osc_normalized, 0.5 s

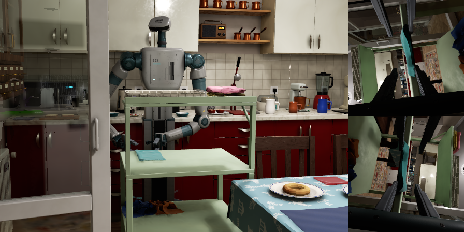R 404 -224 810, 93 36 -3, 3 0 100, 48. L 405 -105 810, 95 -31 -4, -4 0 -100, 48. Base. Camera 2793 -467 1301, -97 20 -12, 20 98 1

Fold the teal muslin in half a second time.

[0.007, 0.002, 0.012, -0.002, 0.065, 0.000, 0.48, 0.004, -0.008, 0.001, -0.003, 0.046, 0.014, 0.44, 0.000, 0.000, 0.000]
